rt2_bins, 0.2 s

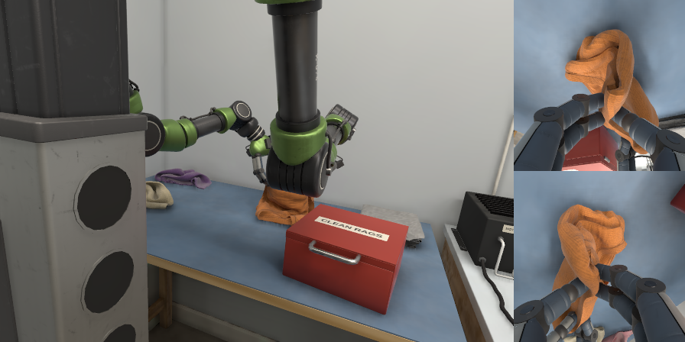R 581 -151 116, -18 30 -94, -92 -38 6, 0, tips 0 -17 145, 12 2 146, -12 -1 146. L 582 -47 115, -19 -37 -91, 82 -57 6, 1, tips 0 18 144, 12 -1 145, -12 0 145. Base. Camera -326 -361 397, 90 36 -25, 39 -92 7

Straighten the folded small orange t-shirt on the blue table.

0 140 128 120 127 128 125 255 128 128 128 128 128 128 128 128 128 140 128 119 129 128 135 255 128 128 128 128 128 128 128 128 128 128 128 128
